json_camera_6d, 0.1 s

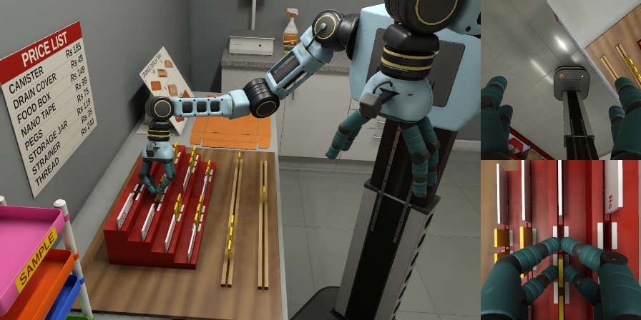R -231 78 1080, -6 99 14, -100 -6 3, 0, tips 19 -8 130, 19 7 130, -19 9 131, -19 -9 131. L 199 5 555, -3 86 51, -73 -37 57, 112, tips 19 66 131, 19 -66 131, -19 -66 131, -19 66 131. Base. Camera 774, 4 -86 -51
{"right": {"position": [-0.231, 0.078, 1.080], "rotation": [-0.037, 0.139, -0.990, -0.998, -0.061, 0.029], "gripper": 0.000, "thumb": [0.019, -0.008, 0.130], "index": [0.019, 0.007, 0.130], "middle": [-0.019, 0.009, 0.131], "ring": [-0.019, -0.009, 0.131]}, "left": {"position": [0.199, 0.005, 0.555], "rotation": [-0.683, 0.355, -0.638, -0.729, -0.374, 0.573], "gripper": 0.112, "thumb": [0.019, 0.066, 0.131], "index": [0.019, -0.066, 0.131], "middle": [-0.019, -0.066, 0.131], "ring": [-0.019, 0.066, 0.131]}, "base": [0.000, 0.000, 0.000]}

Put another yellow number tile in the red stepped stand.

{"right": {"position": [-0.231, 0.079, 1.081], "rotation": [-0.037, 0.139, -0.990, -0.998, -0.061, 0.029], "gripper": 0.015, "thumb": [0.019, -0.017, 0.131], "index": [0.019, 0.017, 0.131], "middle": [-0.019, 0.016, 0.131], "ring": [-0.019, -0.016, 0.131]}, "left": {"position": [0.199, 0.005, 0.555], "rotation": [-0.683, 0.356, -0.638, -0.729, -0.374, 0.573], "gripper": 0.112, "thumb": [0.019, 0.066, 0.131], "index": [0.019, -0.066, 0.131], "middle": [-0.019, -0.066, 0.131], "ring": [-0.019, 0.066, 0.131]}, "base": [0.000, 0.000, 0.000]}
